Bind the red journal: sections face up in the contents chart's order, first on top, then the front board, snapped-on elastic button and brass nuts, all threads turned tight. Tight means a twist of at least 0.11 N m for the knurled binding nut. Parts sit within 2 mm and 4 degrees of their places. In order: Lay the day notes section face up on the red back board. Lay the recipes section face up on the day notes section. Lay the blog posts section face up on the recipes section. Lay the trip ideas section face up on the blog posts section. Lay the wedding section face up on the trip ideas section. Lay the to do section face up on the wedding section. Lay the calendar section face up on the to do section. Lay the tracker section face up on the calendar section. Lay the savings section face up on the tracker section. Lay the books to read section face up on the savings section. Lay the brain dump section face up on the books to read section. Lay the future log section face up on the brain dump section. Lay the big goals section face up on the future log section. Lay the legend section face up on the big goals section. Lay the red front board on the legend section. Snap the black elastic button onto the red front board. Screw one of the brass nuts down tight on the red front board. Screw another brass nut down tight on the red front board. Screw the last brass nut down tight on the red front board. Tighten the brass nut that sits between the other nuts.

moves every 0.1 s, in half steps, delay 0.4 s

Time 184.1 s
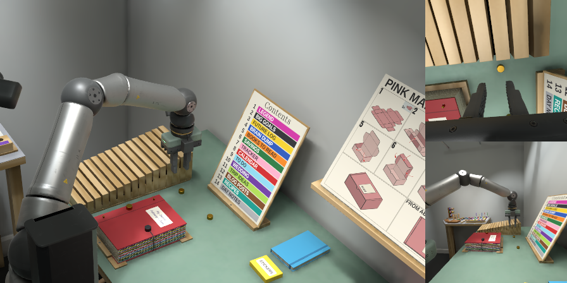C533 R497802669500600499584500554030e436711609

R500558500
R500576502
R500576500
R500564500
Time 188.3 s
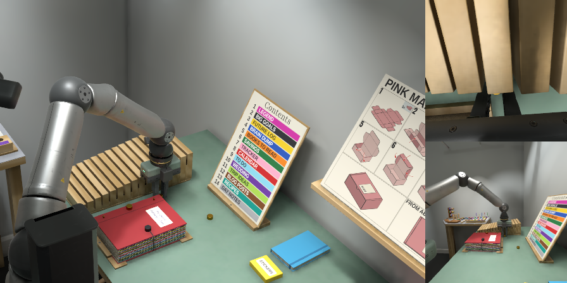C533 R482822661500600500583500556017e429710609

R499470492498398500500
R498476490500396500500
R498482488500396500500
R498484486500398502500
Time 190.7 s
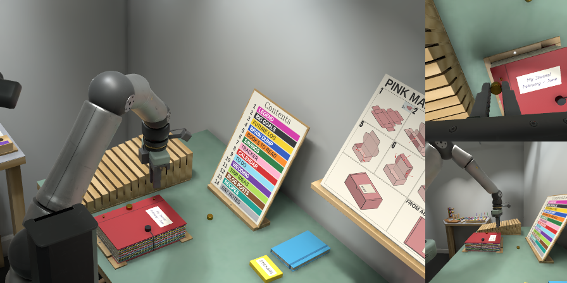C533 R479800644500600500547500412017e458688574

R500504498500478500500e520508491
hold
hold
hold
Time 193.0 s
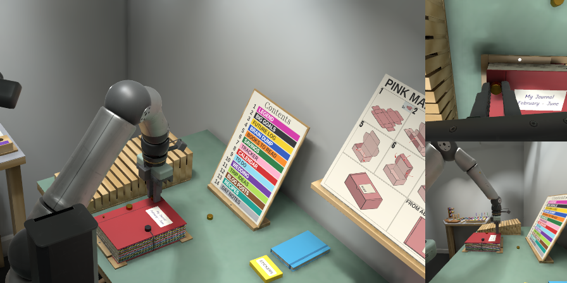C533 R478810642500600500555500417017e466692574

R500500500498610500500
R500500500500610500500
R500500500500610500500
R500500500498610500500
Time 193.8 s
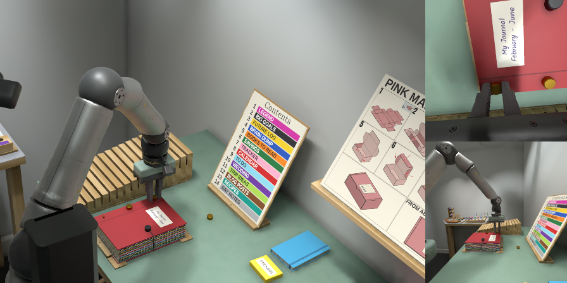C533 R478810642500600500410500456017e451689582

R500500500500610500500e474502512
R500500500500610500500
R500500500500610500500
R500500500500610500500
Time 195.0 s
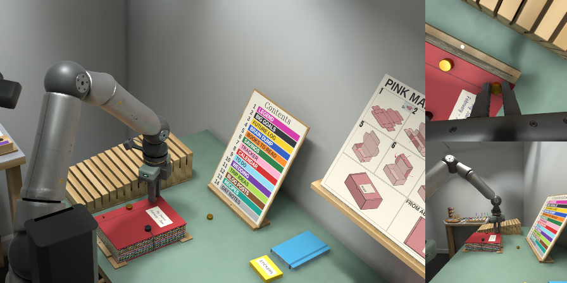C533 R478810642500600500550500586017e430692593

R500500500500610500500
R500500500500610500500e469520519
R500500500498610500500
R500500500498602500500
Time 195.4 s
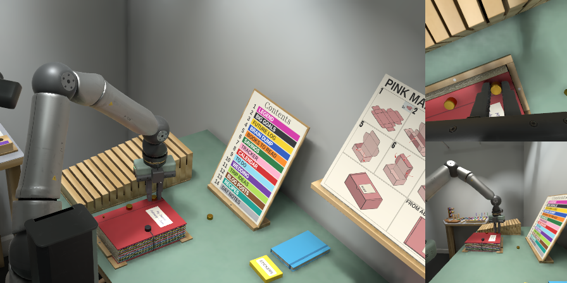C533 R478810642500600500598500519017e422695598

R500500500500562498500
R500500500500520498500
hold
hold
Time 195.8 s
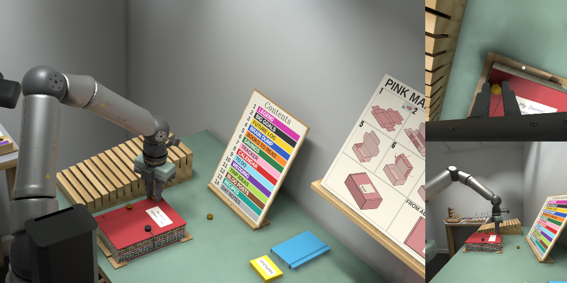C533 R478810642500600500580500440017e415700602

R500500500500496500510
R500500500500486500509
R500500500500448500500
R500500500500410500500
R500500500500394500500
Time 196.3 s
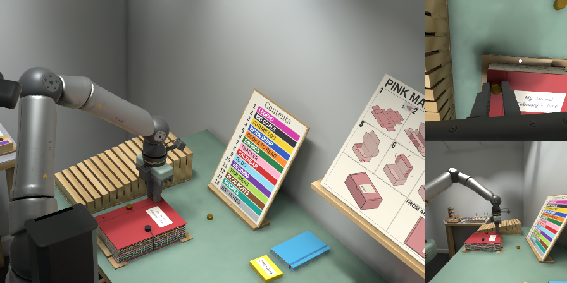C533 R478810642500600500568500426017e412702604

R500500500500390500500
R500500500500390500500
R500498500500390500500
R500500500500390500500
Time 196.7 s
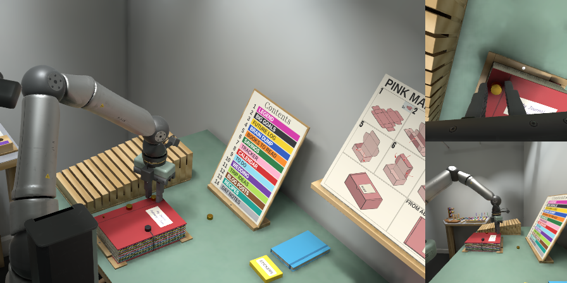C533 R478810642500600500594500467026e418698600

R500500500500390500500
R500500500500390500500
R500498500500392500500
R502500500500392500500
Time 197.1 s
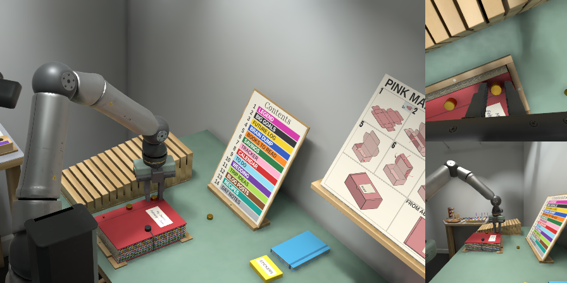C533 R478810642500600500592500539026e423695597

R500500500500390500500
R500500500500390500500
R500500498500392500500
R500500500500390500500
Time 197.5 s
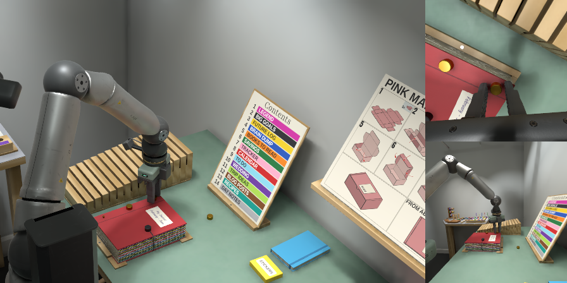C533 R478810642500600500531500595026e431692593

R500500500498390500500
R500500500498392500500e537498481
R500500500500390500500
R500500500500390500500
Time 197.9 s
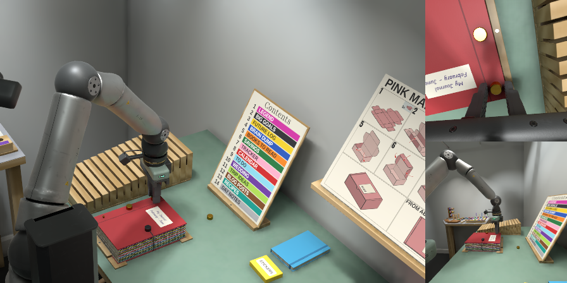C533 R478810642500600500450500587026e438690589

R498500500500392500500
R500500500500390502500
R502500500500390500500
R500500500500392500500
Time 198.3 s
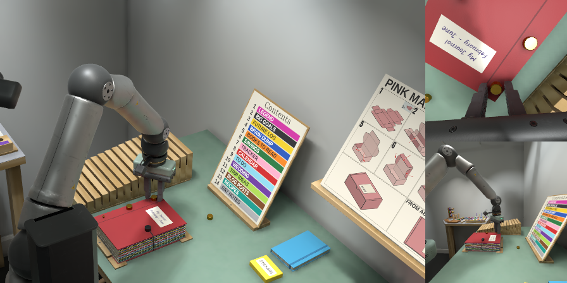C533 R478810642500600500402500520026e446689585

R498500500500392500500
R500500500500390500500
R500502500500390500500
R500500500500390500500
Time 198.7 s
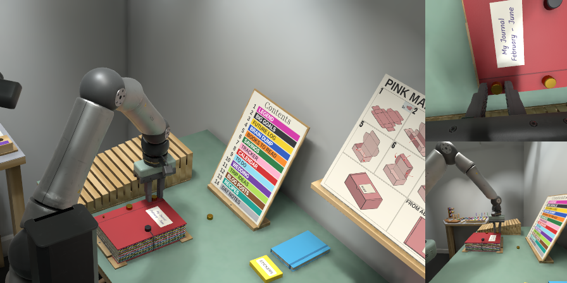C533 R478810642500600500420500439026e452689581

R500500500500390500500
R500500500500392500500
R500500498500392500500
R500500500500390500500
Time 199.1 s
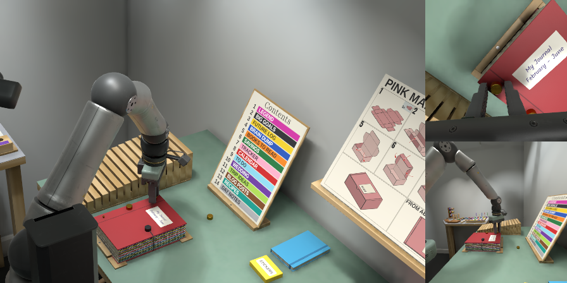C533 R478810642500600500492500400026e459690578

R500500500500398500500
R500500500500438502500
R500500500500480500500
hold
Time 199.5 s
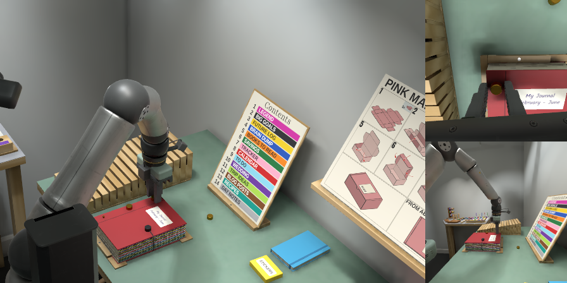C533 R478810642500600500569500428026e466692574

hold
R500500500500504502484
R500500500500514502500
R500500500500552500500
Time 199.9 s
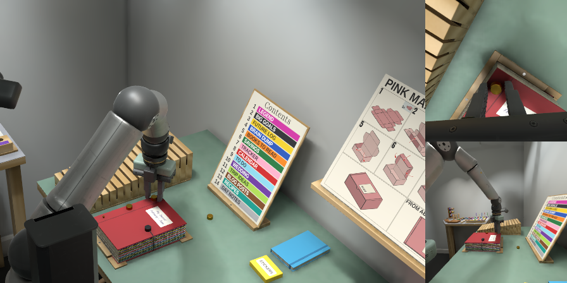C533 R478810642500600500595500470026e471694572

R500500500500592500500
R500500500500608500500
R500500500500610500500
R500500500500610500500
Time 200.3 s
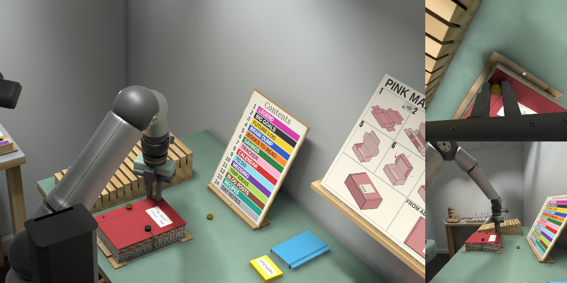C533 R478810642500600500594500465016e471694572

R500500500498608500500e471492516
R500500500498608500500
R500500500500610500500
R500500500500610500500
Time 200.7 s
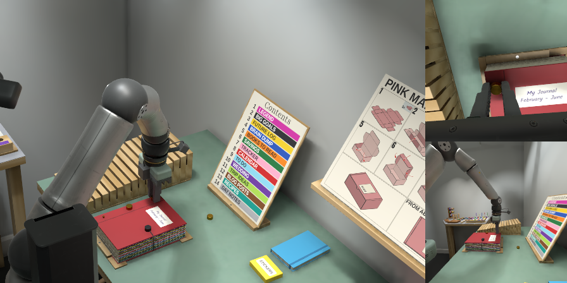C533 R478810642500600500543500410017e464691575

R500500500500610500500
R500500500498610500500
R500500502498610500500
R500500502500610500500
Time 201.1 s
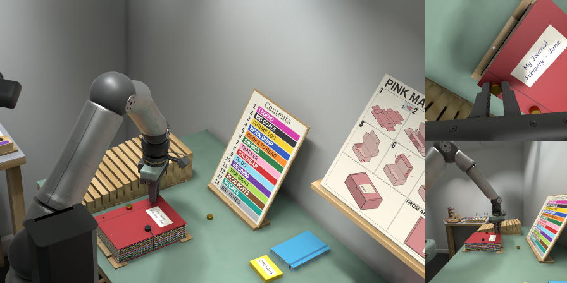C533 R478810642499600500461500408017e457690579

R500500502500608500500
R500500502500610500500
R500500502500610500500
R500500502500608500500
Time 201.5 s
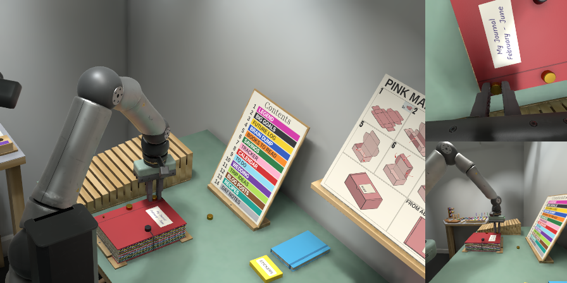C533 R478810642500600500405500468017e449689583

R502500500500608500500
R502500500500610500500
R502500500500610500500e473506516
R502500500498610500500
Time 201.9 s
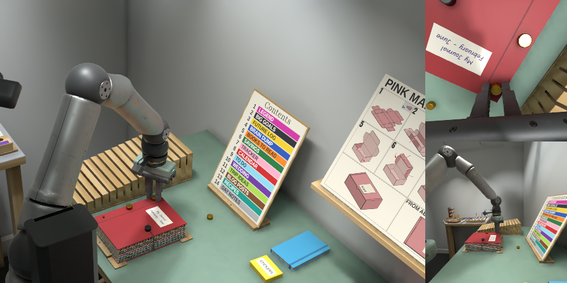C533 R478810642500600500413500550017e442689586

R502502500498610500500
R502502500498610498500
R502502500500610498500
R502502500500610500500
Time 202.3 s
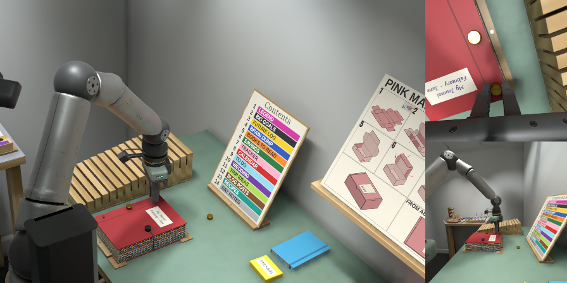C533 R478810642499600500490500600017e434691591

R500502500500608500500
R500502498498608498500
R500502498498610500500
R500502498500610500500
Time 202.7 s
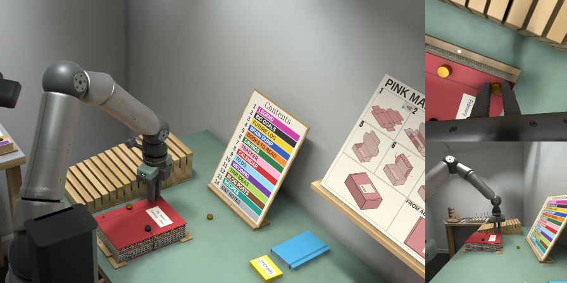C533 R478810642500600500560500580017e428693594

R500502498500610500500e469520517
R500502498498610500500
R500502500498600500500
R500500500498562500500
